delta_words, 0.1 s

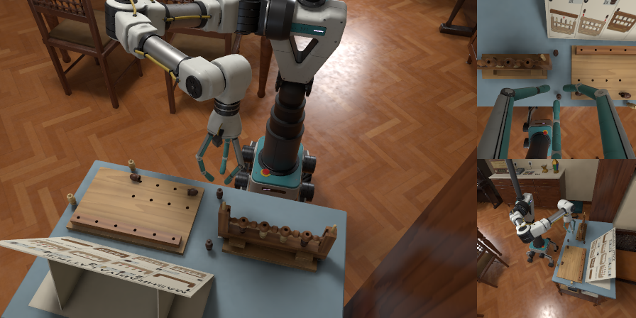R -12 787 583, -5 97 -22, -75 11 66, 32, tips 0 -22 199, 19 11 200, -20 11 200. Base. Camera 1758, 4 77 63, 100 -5 0

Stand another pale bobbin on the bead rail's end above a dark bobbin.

R left 54 down 6 away 41 tipnear 5 tipleft 1 close 1t500500500i500499500m501499500 B500500500
